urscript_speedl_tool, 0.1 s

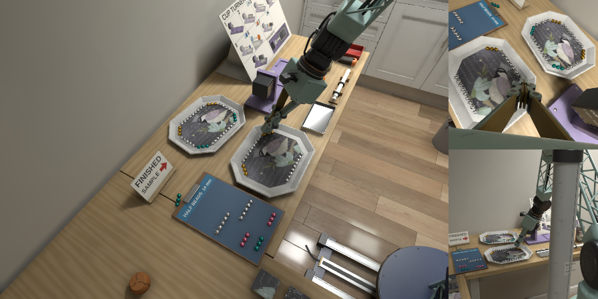R 111 714 629, -46 88 -12, -25 0 97, 0. Camera 756, -5 80 60, 100 6 0

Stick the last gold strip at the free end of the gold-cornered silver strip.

speedl(in_tool([0.123, -0.144, -0.025, 0.24, 0.01, -0.46]), a=5)
rq_move(217)
